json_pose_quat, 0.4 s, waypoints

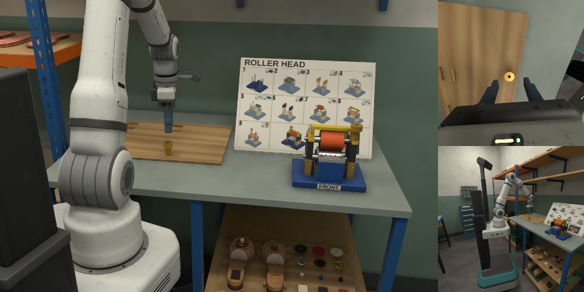R 508 125 109, 1 -1 -100, -88 -48 0, 54. Base. Camera -446 -480 547, 83 38 -41, 42 -91 1
{"arm": {"position": [0.508, 0.125, 0.109], "rotation": [0.001, 0.859, -0.511, 0.005], "gripper": 0.054}, "base": [0.000, 0.000, 0.000]}

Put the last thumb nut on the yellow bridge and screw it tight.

{"arm": {"position": [0.509, 0.133, 0.051], "rotation": [-0.002, 0.862, -0.506, -0.001]}}
